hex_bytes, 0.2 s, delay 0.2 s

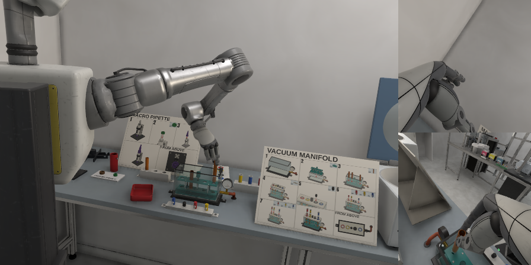R 98 437 1159, 31 94 10, 32 0 -95, 3, tips 16 36 135, 17 63 136, 7 47 75, -11 44 67. L -582 194 1277, 77 16 62, 53 38 -76, 104, tips 9 10 133, 25 -112 135, 7 -113 135, -11 -113 131. Base. Camera 1416, 2 27 96, 100 -7 0

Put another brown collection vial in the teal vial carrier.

7E0804848800800800FFF800800800800800800800800800800800800800800800800800800000800800800800800800800800800800800800800800800
